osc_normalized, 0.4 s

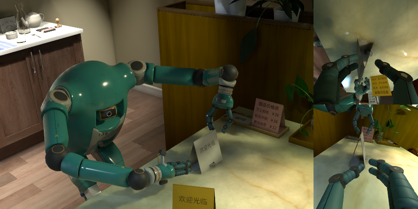R 632 -41 834, 7 97 -22, 97 -2 23, 9, tips 0 -12 145, 12 15 146, -12 14 147. L 614 200 885, 4 -41 -91, 100 9 1, 38, tips 0 30 146, 12 -25 147, -12 -25 147. Base. Camera 1488 -1017 1687, -65 64 -41, 72 69 -7

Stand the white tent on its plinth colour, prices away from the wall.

[0.000, 0.000, 0.000, 0.000, 0.000, 0.000, 0.86, 0.000, 0.000, 0.000, 0.000, 0.000, 0.000, 0.000, 0.000, 0.000, -0.006, -0.259, 0.067, 0.050, 0.012, -0.054, 0.43, 0.000, -0.011, 0.003, 0.000, -0.006, 0.003, 0.000, -0.009, 0.003, 0.000, 0.000, 0.000]
